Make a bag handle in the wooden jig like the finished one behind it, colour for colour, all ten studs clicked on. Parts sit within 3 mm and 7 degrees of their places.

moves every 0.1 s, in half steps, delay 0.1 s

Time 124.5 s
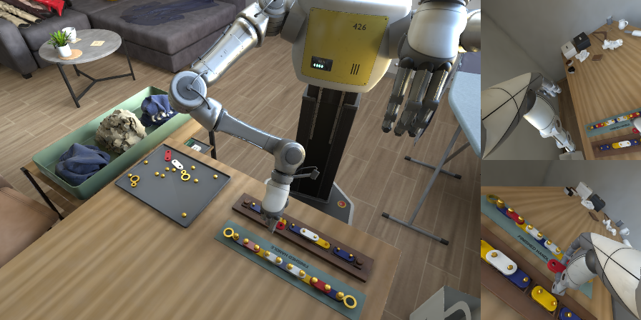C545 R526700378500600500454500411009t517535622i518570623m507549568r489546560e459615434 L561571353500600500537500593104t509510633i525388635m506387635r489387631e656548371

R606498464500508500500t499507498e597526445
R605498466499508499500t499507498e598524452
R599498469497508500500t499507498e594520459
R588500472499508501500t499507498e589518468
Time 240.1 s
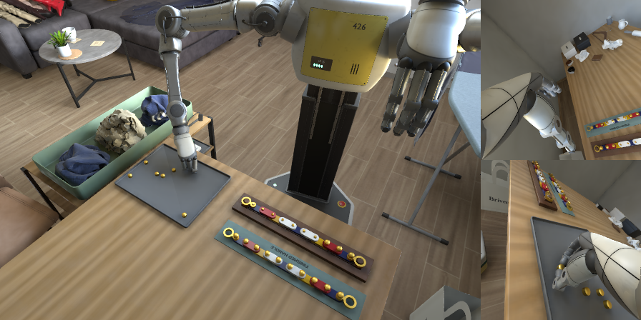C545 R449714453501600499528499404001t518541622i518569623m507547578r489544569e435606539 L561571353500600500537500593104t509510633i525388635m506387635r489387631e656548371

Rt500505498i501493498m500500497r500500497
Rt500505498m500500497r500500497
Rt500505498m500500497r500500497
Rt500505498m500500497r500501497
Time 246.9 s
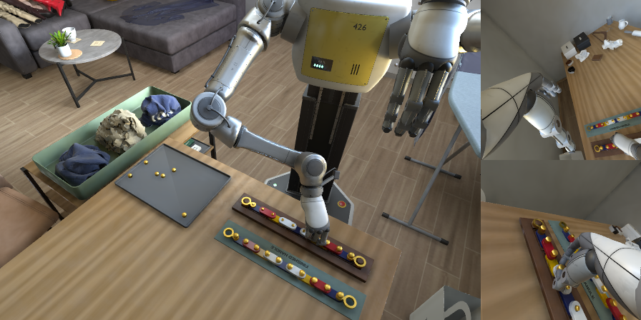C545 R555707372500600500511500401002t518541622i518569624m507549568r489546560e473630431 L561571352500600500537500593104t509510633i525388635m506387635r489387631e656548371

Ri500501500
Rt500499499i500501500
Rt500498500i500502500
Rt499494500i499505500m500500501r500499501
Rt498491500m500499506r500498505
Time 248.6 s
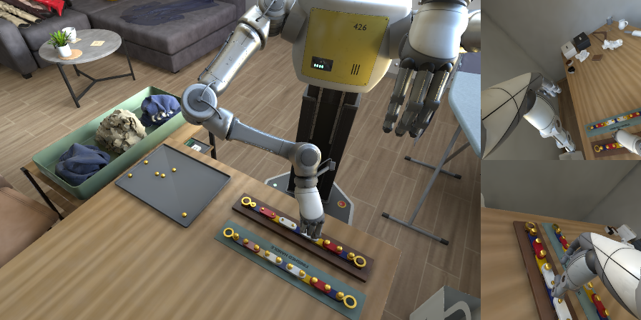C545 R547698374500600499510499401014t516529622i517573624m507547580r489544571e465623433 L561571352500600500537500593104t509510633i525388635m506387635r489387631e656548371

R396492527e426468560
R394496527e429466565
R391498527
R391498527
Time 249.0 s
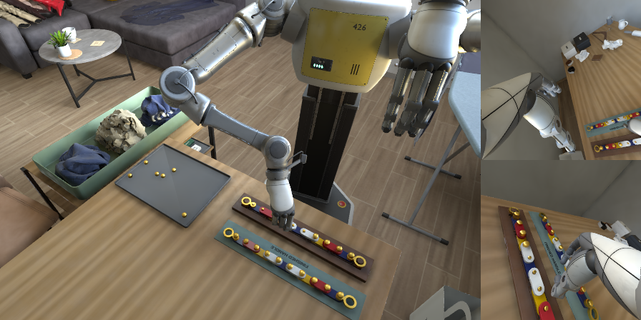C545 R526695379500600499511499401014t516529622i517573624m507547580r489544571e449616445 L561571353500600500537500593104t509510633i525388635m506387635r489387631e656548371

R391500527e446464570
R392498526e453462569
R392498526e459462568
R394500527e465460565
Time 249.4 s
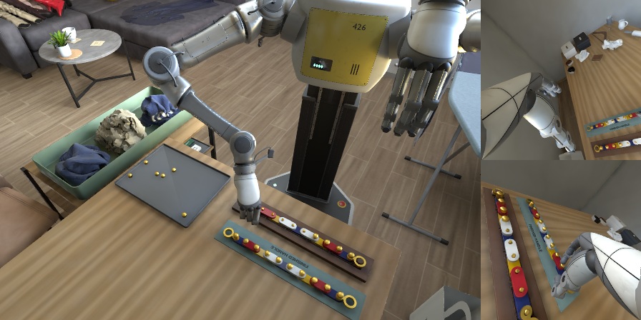C545 R503695384500600499511499401014t516529622i517573624m507547580r489544571e437609462 L561571353500600500537500593104t509510633i525388635m506387635r489387631e656548371

R392500529
R391498527
R392500526
R395502526
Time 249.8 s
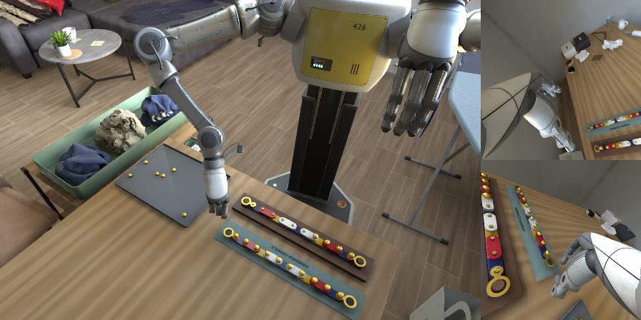C545 R479695390501600499511499401014t516529622i517573624m507547580r489544571e430601477 L561571353500600500537500593104t509510633i525388635m506387635r489387631e656548371

R401506526
R408510524
R423518519
R440524515
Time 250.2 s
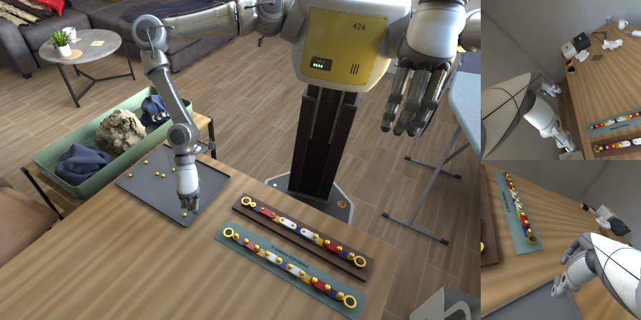C545 R458697395501600500511499401014t516529622i517573624m507547580r489544571e427596487 L561571353500600500537500593104t509510633i525388635m506387635r489387631e656548371

R458526510
R478528507500498503500
R494520503
R500508503
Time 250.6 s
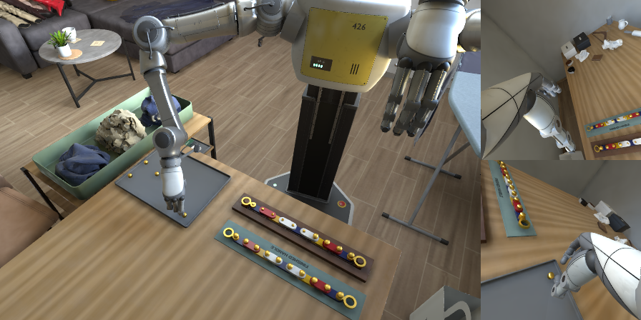C545 R448703397500600500511500401014t516529622i517573624m507547580r489544571e427599490 L561571353500600500537500593104t509510633i525388635m506387635r489387631e656548371

hold
hold
hold
hold
R506498500
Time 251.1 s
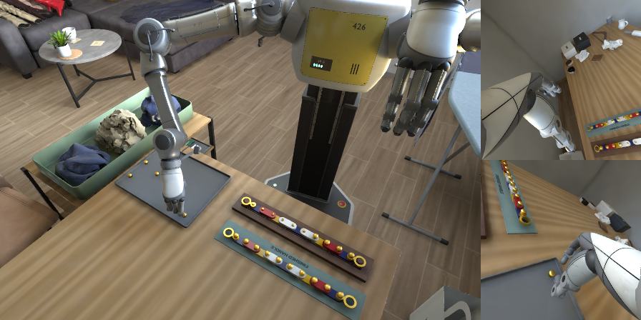C545 R447704398500600500512500401014t516529622i517573624m507547580r489544571e427600490 L561571353500600500537500593104t509510633i525388635m506387635r489387631e656548371

hold
R506496500
R503496500
hold
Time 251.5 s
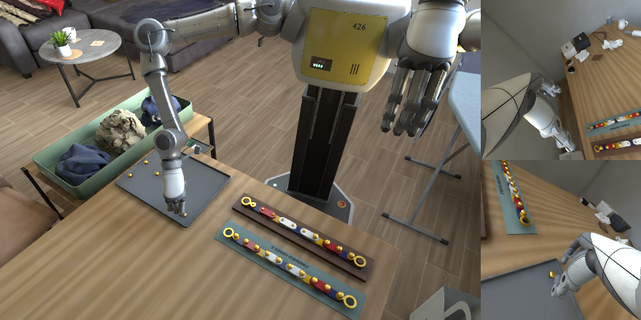C545 R448704397500600500512500401014t516529622i517573624m507547580r489544571e427600490 L561571353500600500537500593104t509510633i525388635m506387635r489387631e656548371

hold
R501516501
R500534503
R502540504
R500532503
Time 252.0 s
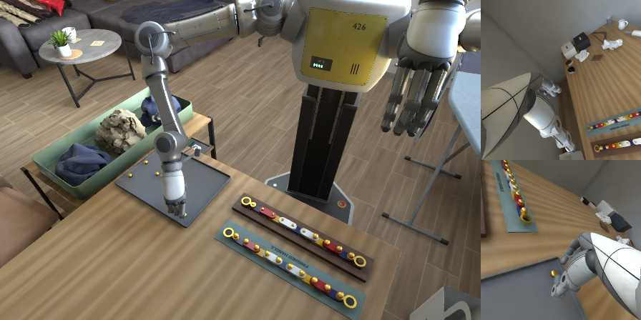C545 R448708397500600500512500401014t516529622i517573624m507547580r489544571e428603489 L561571353500600500537500593104t509510633i525388635m506387635r489387631e656548371

R501524501
R503516503
R503510500
R503506500
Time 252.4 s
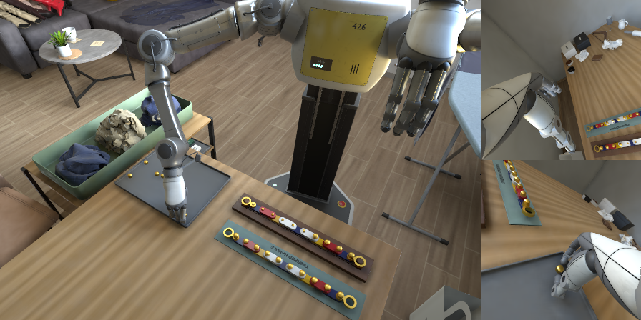C545 R448714398500600500512500401014t516529622i517573624m507547580r489544571e429609490 L561571353500600500537500593104t509510633i525388635m506387635r489387631e656548371

hold
hold
Rt500504500i500497500
Rt501505500i501495500
hold
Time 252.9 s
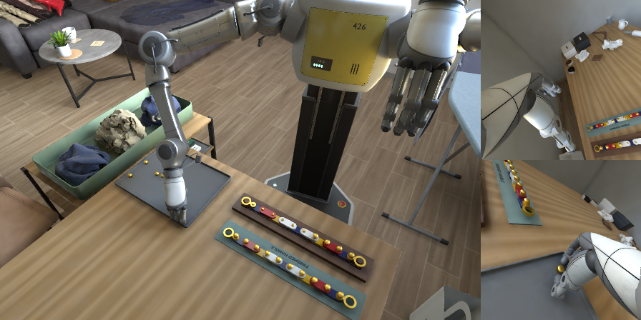C545 R448714397500600499512499401013t516530622i518572623m507547580r489544571e429610489 L561571353500600500537500593104t509510633i525388635m506387635r489387631e656548371

Rt501505500
Rt501505500i500495500
Rt501505500
Rt501505500i500495500
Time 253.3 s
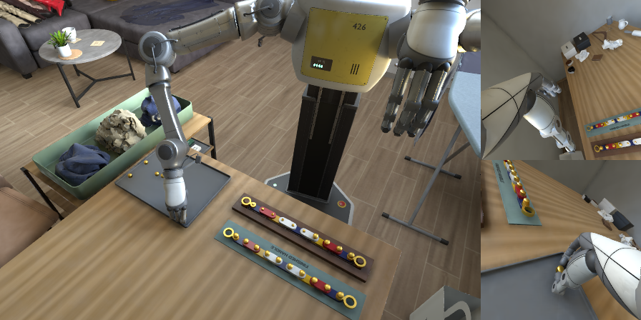C545 R448714397500600499512499401006t517536622i518569623m507547580r489544571e429610489 L561571353500600500537500593104t509510633i525388635m506387635r489387631e656548371

Rt500501500i500498500
Rt500503499i500497499
Rt500505497i501494497m500500497r500500497
Rt500507497i501492497
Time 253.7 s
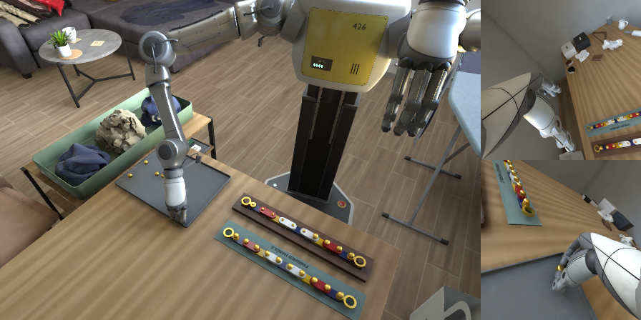C545 R448714397500600499512499401003t518538623i518568624m507547580r489544571e429610489 L561571353500600500537500593104t509510633i525388635m506387635r489387631e656548371

Rt500506498m500500496r500500497
Rt500506498i501493498m500500497r500500497
Rt500506498m500500497r500500497
Rt500506498m500500497r500500497
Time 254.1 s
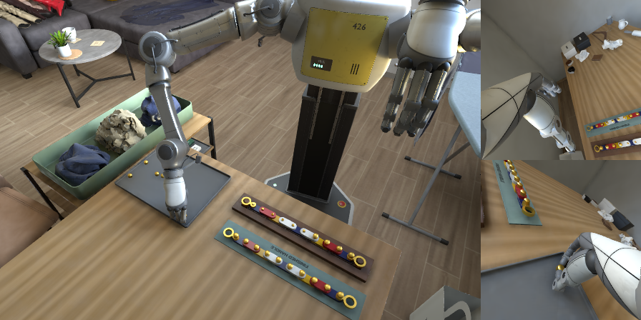C545 R448714397500600499512499401001t518540622i518567623m507547576r489544568e429610489 L561571353500600500537500593104t509510633i525388635m506387635r489387631e656548371

Rt500505498m500500497r500500497
hold
Rt500505498m500500497r500501497
hold
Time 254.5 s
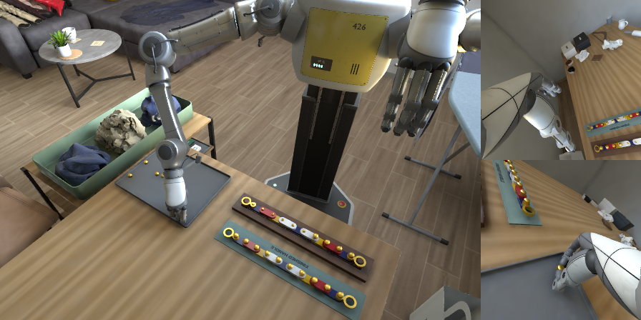C545 R448714397500600499512499401001t518540622i518567623m507547572r489544564e429610489 L561571353500600500537500593104t509510633i525388635m506387635r489387631e656548371

Rt500505499m500501497r500501498
hold
R502498504t500505499m500501498r500501499
R502494504
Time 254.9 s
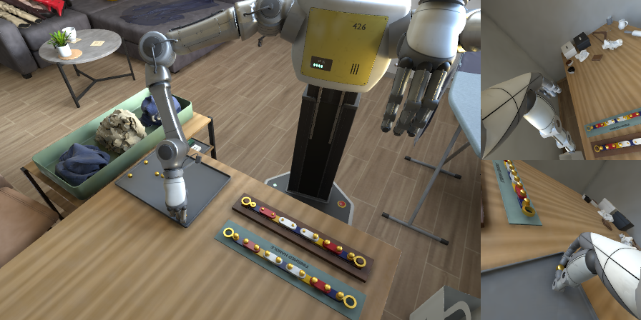C545 R448714397500600499512499401002t518540622i518567623m507548569r489545561e429610489 L561571353500600500537500593104t509510633i525388635m506387635r489387631e656548371

R502486504
R503476503t500506498m500501500r499501499
R507466501e495470487
R513460498
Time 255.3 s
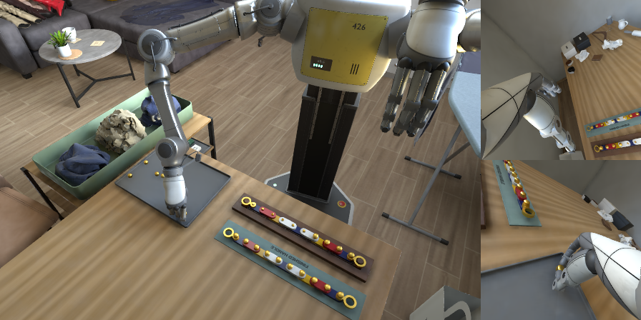C545 R448712398500600500511500401002t518539622i518567623m507548568r489546561e429607490 L561571353500600500537500593104t509510633i525388635m506387635r489387631e656548371

R527456495
R545456492
R565460489
R584468485500502500500
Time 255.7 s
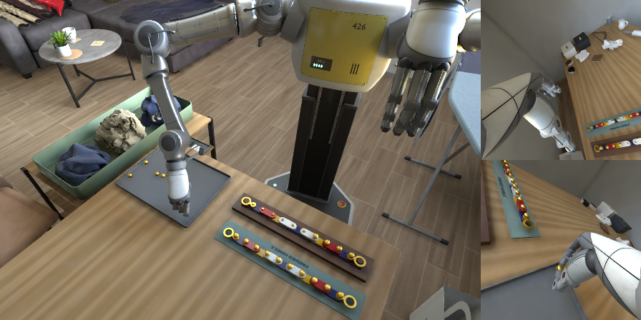C545 R453704396500600500511500401002t518539622i518567623m507549568r488547560e428600488 L561571353500600500537500593104t509510633i525388635m506387635r489387631e656548371

R598480482
R608488480e513520447
R614494477e518524435
R616496476
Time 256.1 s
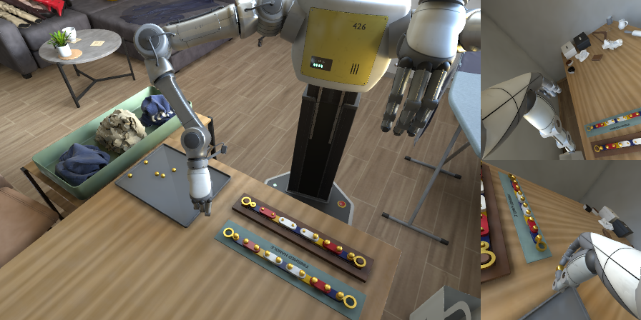C545 R472699392500600500510500401002t518539622i518567623m507549568r488547560e429602481 L561571353500600500537500593104t509510633i525388635m506387635r489387631e656548371

R615498478
R614498479
R614498479e542540425
R615498478e548536421
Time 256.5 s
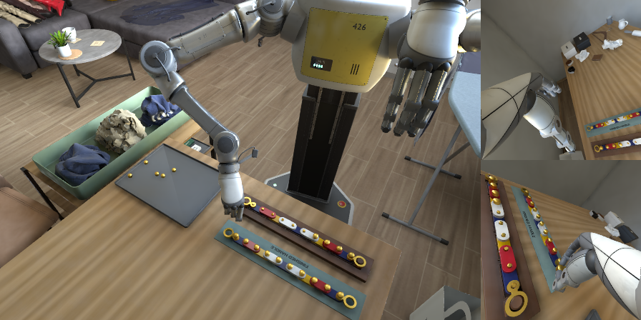C545 R496699387500600500510500401002t518539622i518567623m507549568r488547560e435610467 L561571353500600500537500593104t509510633i525388635m506387635r489387631e656548371

R614498477e555538423
R615498478e560540425
R608500480e563536428
R601500481e564532434
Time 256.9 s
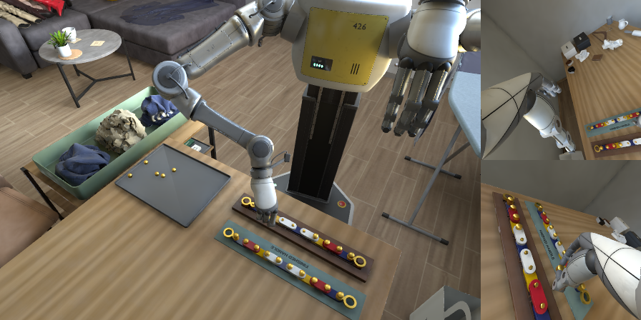C545 R521699382500600500510500401002t518539622i518567623m507549568r488547560e446618451 L561571353500600500537500593104t509510633i525388635m506387635r489387631e656548371

R588500483e561530445
R576502488e556526456
R558506490e545520468
R541510494e533518479
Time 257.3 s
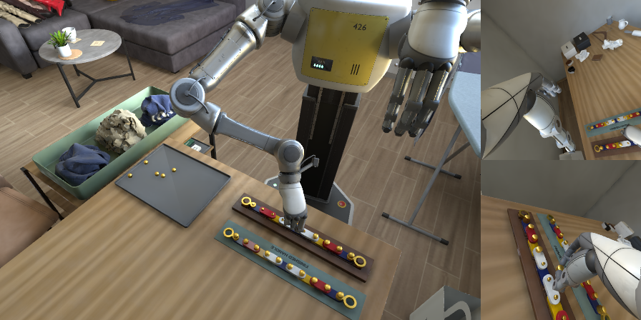C545 R540700378499600500510500401002t518539622i518567623m507549568r488547560e459625439 L561571352500600500537500593104t509510633i525388635m506387635r489387631e656548371

R524508498e521514489
R510502501e510506495
R501498501e501500499
hold
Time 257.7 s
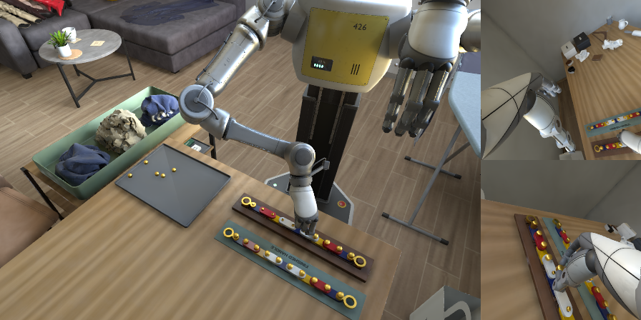C545 R546701377500600500511500401002t518539622i518567623m507549568r488547560e464627436 L561571352500600500537500593104t509510633i525388635m506387635r489387631e656548371

hold
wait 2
R497500503
hold
R497500503
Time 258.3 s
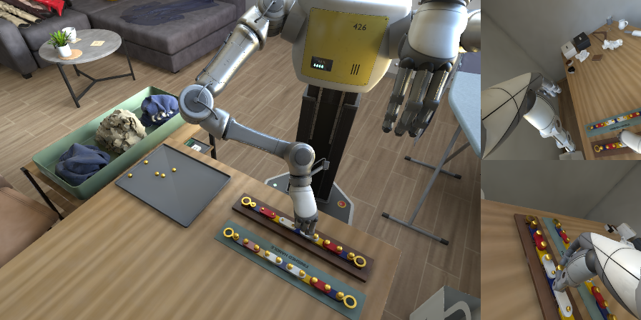C545 R546701377500600500511500401002t518539622i518567623m507549568r488547560e464627436 L561571352500600500537500593104t509510633i525388635m506387635r489387631e656548371

hold
hold
R503504503
R504512504
R503516503
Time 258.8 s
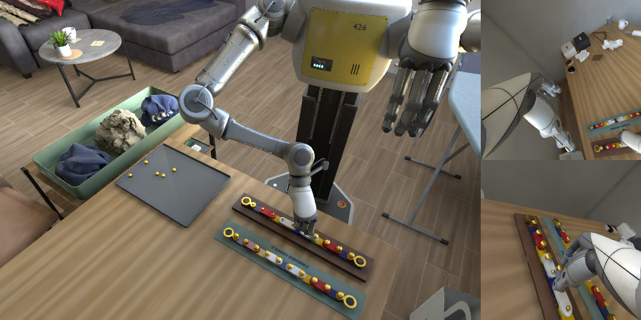C545 R546702377500600500511500401002t518539622i518567623m507549568r488547560e464628436 L561571353500600500537500593104t509510633i525388635m506387635r489387631e656548371

R501516501
R501512501
R500508503
R500506503
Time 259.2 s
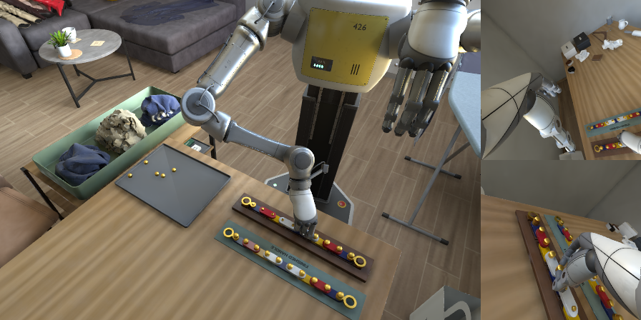C545 R546706377500600500511500401002t518539622i518567623m507549568r488547560e465630437 L561571352500600500537500593104t509510633i525388635m506387635r489387631e656548371

R500506503
R499504501
hold
hold
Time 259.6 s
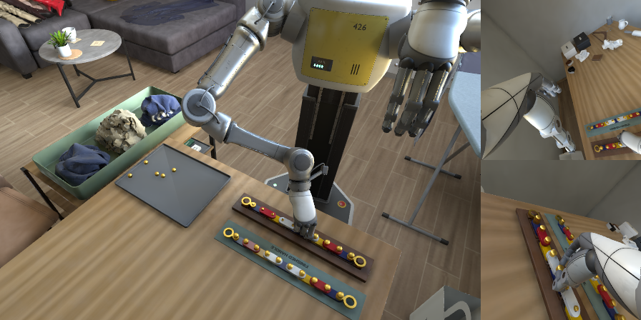C545 R546707377500600500511500401002t518539622i518567623m507549568r488547560e465631437 L561571353500600500537500593104t509510633i525388635m506387635r489387631e656548371

R500498503
Rt500505498i501496498
Rt500502500i500498500
Rt500499500i500501500
hold
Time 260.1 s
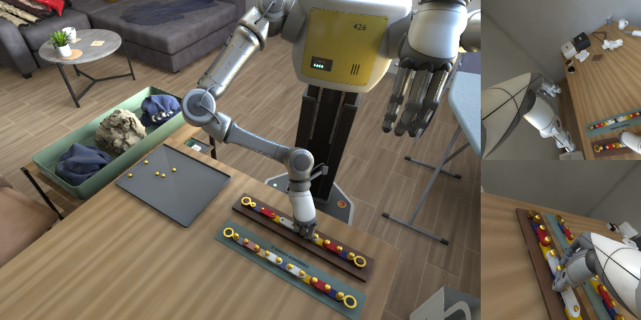C545 R546707377500600500511500401003t518539622i518567623m507549568r488547560e465631438 L561571352500600500537500593104t509510633i525388635m506387635r489387631e656548371

Rt500499500
Rt500499500i500501500
Rt500497500i500503500
Rt499491500i499507500m500499503r500499503
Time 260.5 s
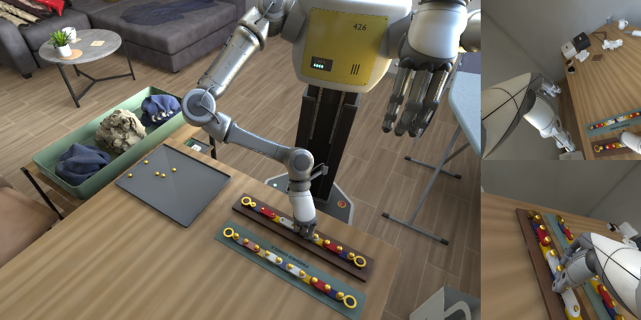C545 R546707377500600500511500401005t517537622i518568623m507549568r488547560e465631438 L561571352500600500537500593104t509510633i525388635m506387635r489387631e656548371

Ri499505500m500499506r500499505
Rt499495500i499502500m500500506r501499506
Ri500499500m500500507r501499506
Ri500498500m500500506r500499505
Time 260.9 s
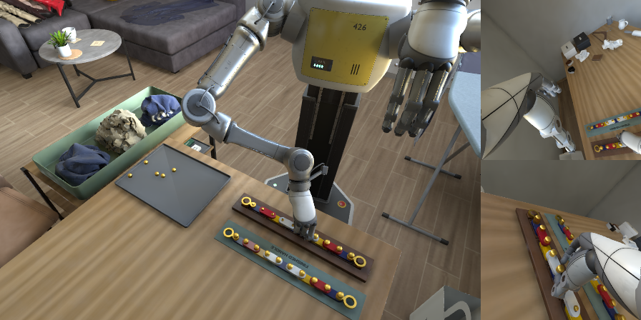C545 R546707377500600500511500401015t516529622i517574623m507548573r489545565e465631438 L561571353500600500537500593104t509510633i525388635m506387635r489387631e656548371

R500494503m500499505r500498505
R500486503r500499503
R499476501500502500500e494482492
R490464507m500500501e486474495
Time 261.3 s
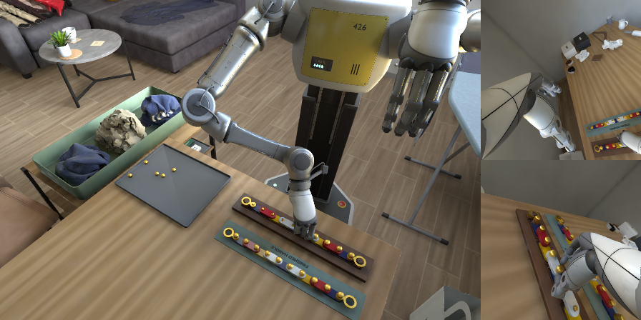C545 R546706377500600500511500401014t516530622i518572624m507547579r489543571e465631437 L561571352500600500537500593104t509510633i525388635m506387635r489387631e656548371

R479456514500504500500e475470504
R457462529500506500500e460474523
R438472541500506500500e445476542
R420482552500506500500e435476559
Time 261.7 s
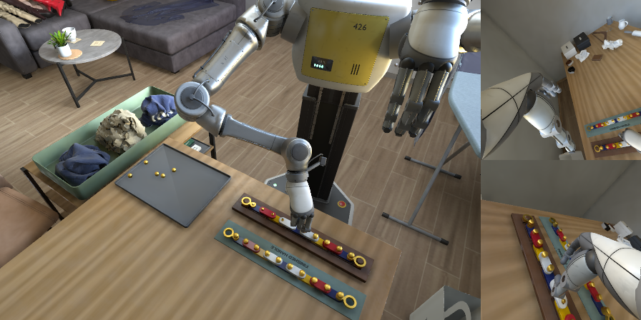C545 R542698380500600499508500400014t516530622i518572624m507547580r489544571e460625439 L561571352500600500537500593104t509510633i525388635m506387635r489387631e656548371

R412488558500506500500e431474570
R406494561500506500500e433474579
R405498562501508499500e436472588
R405498562503508500500e442468590
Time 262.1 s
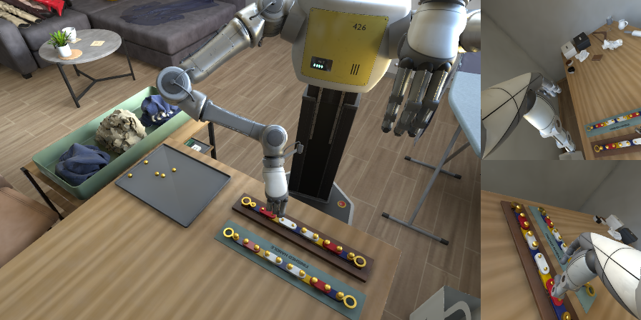C545 R523695392500600499503499400014t516530622i518572624m507547580r489544571e445620454 L561571353500600500537500593104t509510633i525388635m506387635r489387631e656548371

R405500562501506501500e447466593
R406500561500506500500e453460595
R406500561500508500500e460456594
R405500562500508500500
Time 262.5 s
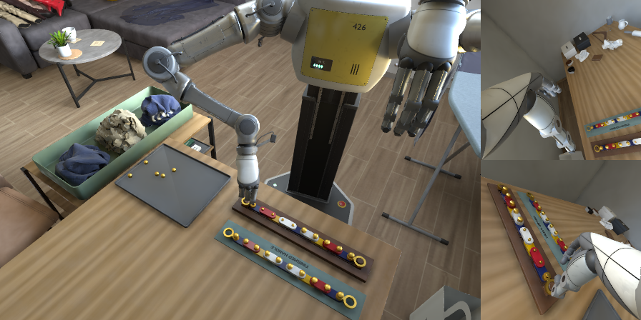C545 R503695405500600499498499400014t516530622i518572624m507547580r489544571e433613475 L561571353500600500537500593104t509510633i525388635m506387635r489387631e656548371

R405500562501506501500
R404498561501506501500
R404498561500508500500e487446588
R405500562500508500500e492444582
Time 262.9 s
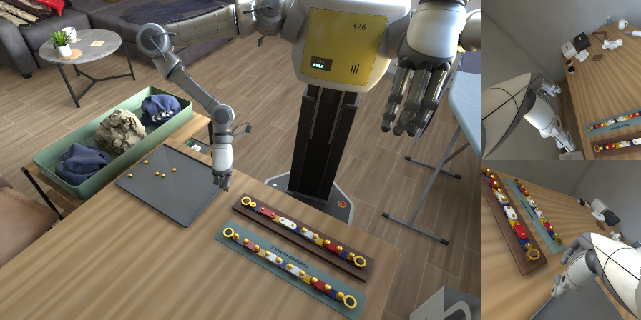C545 R482695418500600500493500400014t516530622i518572624m507547580r489544571e427603496 L561571353500600500537500593104t509510633i525388635m506387635r489387631e656548371

R406500561500506500500e499448575
R406498561500506500500e503448568
R406498561500508500500
R408500562500508500500
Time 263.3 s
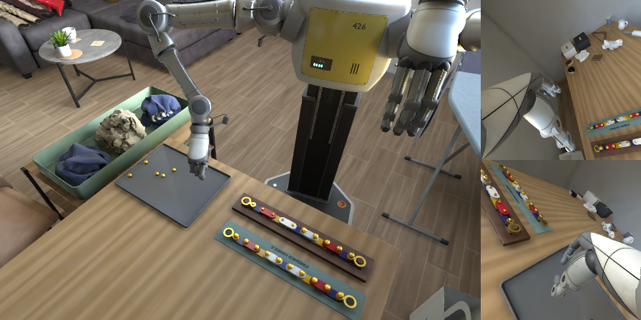C545 R462695430500600499488499401014t516530622i518572624m507547580r489544571e427591514 L561571353500600500537500593104t509510633i525388635m506387635r489387631e656548371

R409502561500508500500
R415508558500506500500
R423514552500506500500
R438522541500508500500
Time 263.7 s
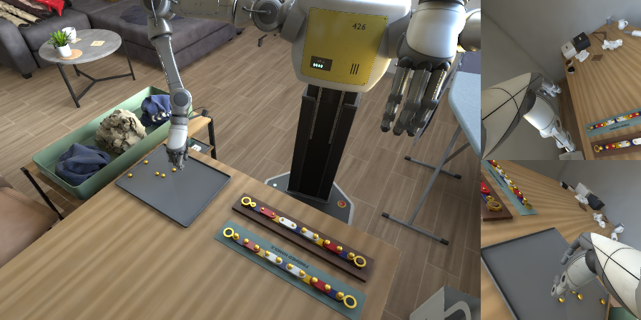C545 R442696443500600499483499402014t516530622i518572624m507547580r489544571e429583526 L561571353500600500537500593104t509510633i525388635m506387635r489387631e656548371

R452526532501508501500
R471528520500506500500
R488526510500504500500
R496516504
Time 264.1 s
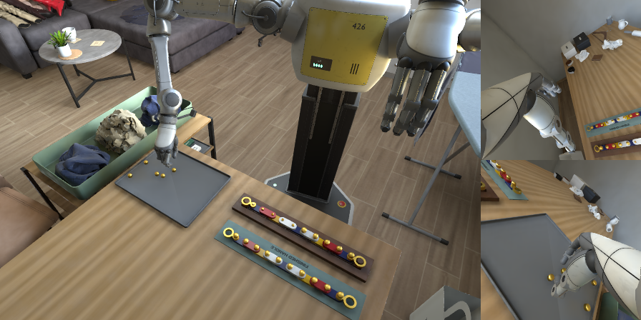C545 R431703450501600500477500403014t516530622i518572624m507547580r489544571e430588532 L561571353500600500537500593104t509510633i525388635m506387635r489387631e656548371

hold
hold
hold
hold
hold
